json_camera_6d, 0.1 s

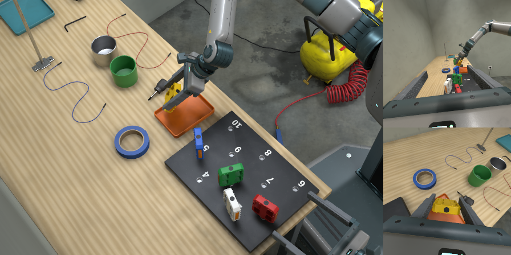R -74 -103 1704, -58 41 70, 2 -85 52, 75. L 252 217 1296, -72 -53 45, 69 -64 35, 128. Camera 1501, -4 -52 -85
{"right": {"position": [-0.074, -0.103, 1.704], "rotation": [-0.814, -0.319, -0.486, 0.022, -0.853, 0.522], "gripper": 0.075}, "left": {"position": [0.252, 0.217, 1.296], "rotation": [-0.101, -0.557, -0.824, 0.686, -0.639, 0.348], "gripper": 0.128}}

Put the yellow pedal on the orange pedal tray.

{"right": {"position": [-0.074, -0.102, 1.704], "rotation": [-0.813, -0.321, -0.486, 0.022, -0.851, 0.525], "gripper": 0.059}, "left": {"position": [0.252, 0.217, 1.296], "rotation": [-0.099, -0.557, -0.825, 0.686, -0.639, 0.348], "gripper": 0.128}}
